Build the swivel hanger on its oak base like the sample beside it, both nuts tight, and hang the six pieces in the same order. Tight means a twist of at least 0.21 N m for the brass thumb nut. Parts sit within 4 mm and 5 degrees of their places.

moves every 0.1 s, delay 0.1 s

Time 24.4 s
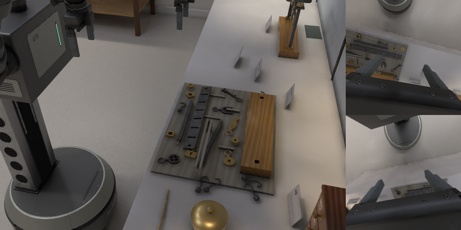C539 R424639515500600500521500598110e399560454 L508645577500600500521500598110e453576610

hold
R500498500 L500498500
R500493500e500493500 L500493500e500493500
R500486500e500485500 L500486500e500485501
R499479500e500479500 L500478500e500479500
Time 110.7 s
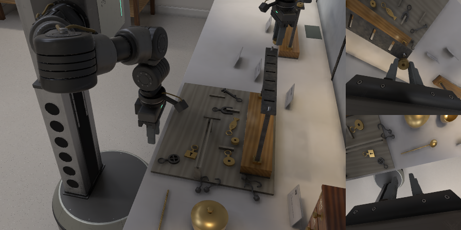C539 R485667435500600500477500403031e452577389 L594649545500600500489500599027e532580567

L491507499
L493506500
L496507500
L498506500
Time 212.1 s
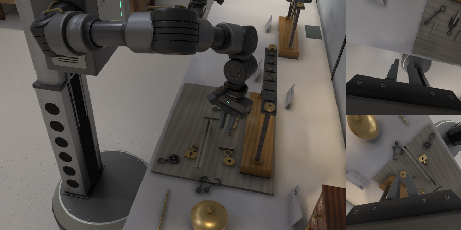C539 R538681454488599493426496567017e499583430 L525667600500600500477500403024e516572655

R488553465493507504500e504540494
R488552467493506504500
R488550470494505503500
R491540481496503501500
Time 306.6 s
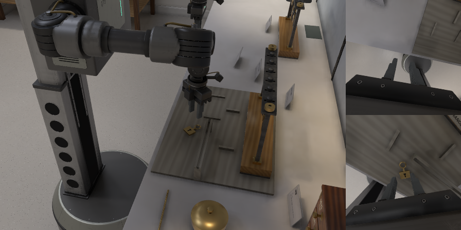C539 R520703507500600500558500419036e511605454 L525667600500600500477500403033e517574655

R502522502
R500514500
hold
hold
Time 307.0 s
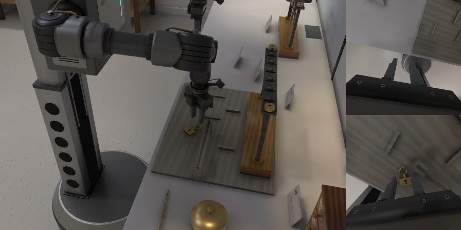C539 R522711508499600500558501419036e511610456 L525667600500600500477500403033e517574655

R500500500
hold
hold
hold
R500508500
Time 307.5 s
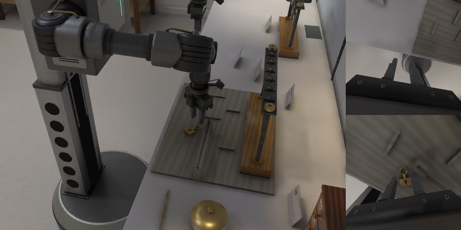C539 R522712508500600500558500419036e511611456 L525667600500600500477500403033e517574655

R501516500
R501521500
R501520500
R500516500
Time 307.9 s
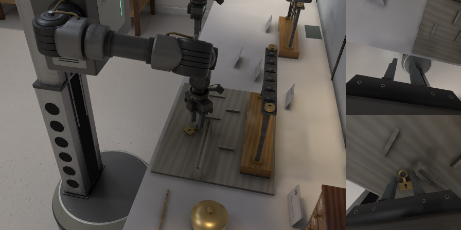C539 R522718508500600500558500419036e511615457 L525667600500600500477500403033e517574655

R499511500
R500505500500501499500
R500502500
hold
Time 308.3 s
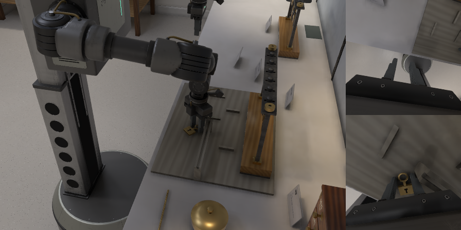C539 R522722508500600500558500418036e511618458 L525667600500600500477500403033e517574655

hold
R500501500500500501497
hold
R500501500500500500500
R499501500500500500497
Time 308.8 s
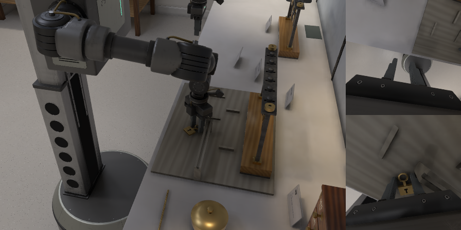C539 R522722508500600500557500418033e511618458 L525667600500600500477500403033e517574655

hold
R499501500500500500497
hold
R500501500500500500497
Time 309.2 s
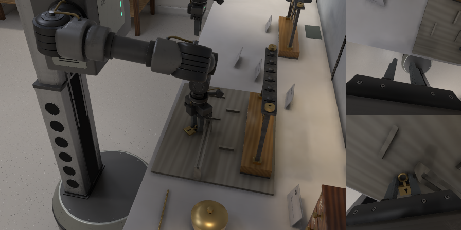C539 R522722508500600500557500418027e511618458 L525667600500600500477500403033e517574655

hold
hold
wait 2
R500485500
R500467500
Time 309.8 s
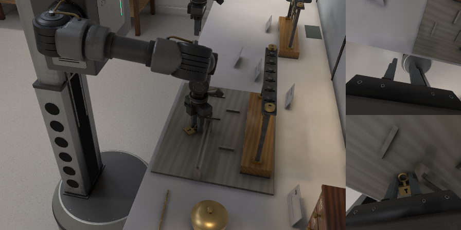C539 R522721508500600500557500418027e511618458 L525667600500600500477500403033e517574655

R503447503502501497500
R506438508504503494500e499454489
R516438520509508485500
R526443531514513476500
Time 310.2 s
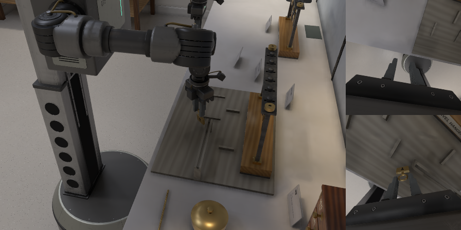C539 R524700510507600504555500416027e511605455 L525667600500600500477500403033e517574655

R535450537517516469500
R542454538517517466500
R552460535515517465500
R560466531512517465500
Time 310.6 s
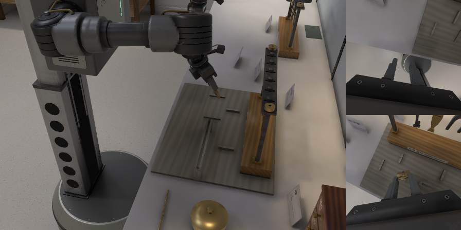C539 R539681524549585518535500406027e511596455 L525667600500600500477500403033e517574655

R568473526509516465500e505509541
R569478521507515467500e504513542
R563483516504513471500
R551486512502512478500
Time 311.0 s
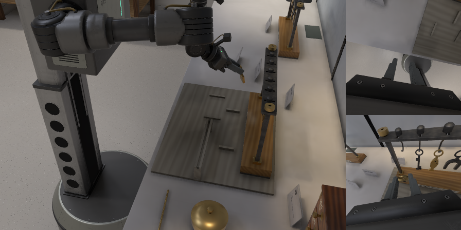C539 R565670534585552512514500401027e513598470 L525667600500600500477500403033e517574655

R535492506500512492500
R522497502500512507500
R512501498500511515500
R506502498500509515500
